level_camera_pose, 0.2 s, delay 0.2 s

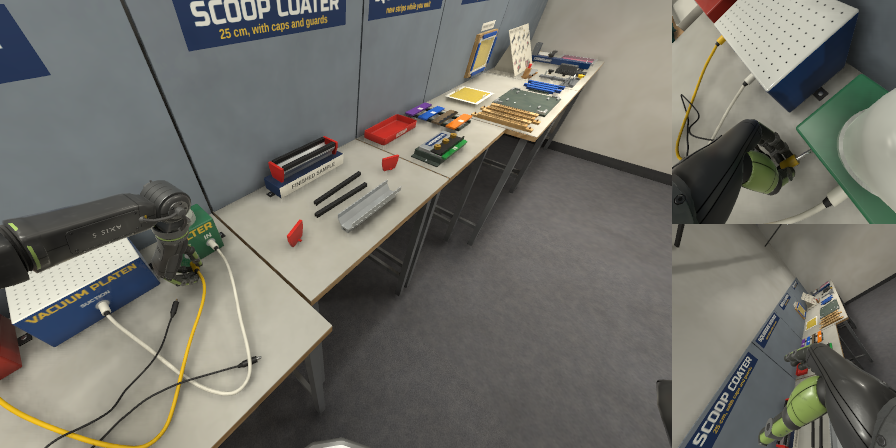R 146 -27 416, -66 19 73, 74 3 67, 96, tips 15 -12 123, 21 106 124, 4 106 125, -13 107 122, -28 104 102. L -352 537 406, 25 91 33, 71 -41 58, 10, tips 15 -36 124, 22 -60 126, 4 -61 125, -13 -56 122, -28 -55 110. Base. Camera 1403, 0 69 72, 100 0 0
R536493354434519573574503567096t500500500i500500500m500500500r500500500l500500500 L412634351525591533571459558010t500500500i500500500m500500500r500500500l500500500 B500500500

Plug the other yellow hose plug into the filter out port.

R537493354434519573574503567096 L411634354522591535564459565000t504471487i498518493m500508496r501505498
